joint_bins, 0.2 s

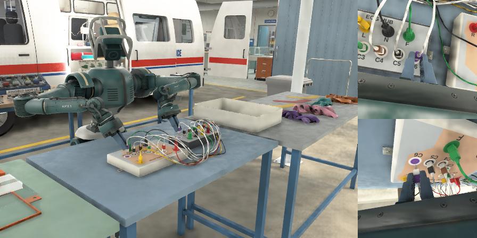R joints 74 74 -73 115 80 -57 12, 500 -282 86, 52 30 -80, -50 87 1, 12. L joints 96 31 -98 120 55 -84 92, 475 74 85, 60 0 -80, -2 -100 -2, 12. Torso joints 344. Base. Camera 1469 -1053 523, -64 73 -25, 75 66 2

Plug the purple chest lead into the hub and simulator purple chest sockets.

124 128 126 128 125 132 128 15 124 128 126 128 123 129 130 14 128 128 128 128
